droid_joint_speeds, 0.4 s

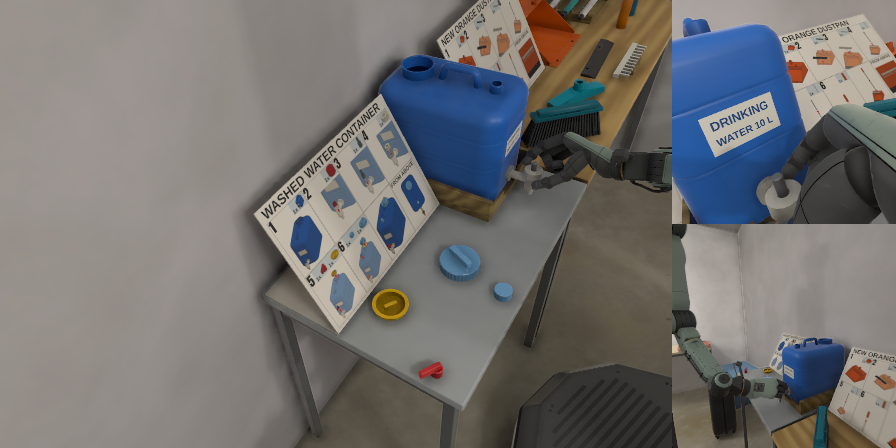R joints 45 -5 57 94 -50 -63, 487 -90 92, 54 63 -56, 82 -55 17, 31, tips 19 21 149, 19 91 150, 8 52 89, -14 48 79. Torso joints 834. Camera -21 787 935, 59 -38 -71, -62 -77 -10

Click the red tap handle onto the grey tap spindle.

[0.02, -0.13, 0.37, -0.25, -0.04, 0.34, 0.77, 0.000, 0.011, -0.001, -0.001, -0.011, 0.000, 0.000, 0.000, 0.000, 0.000, 0.000, 0.000, 0.000]
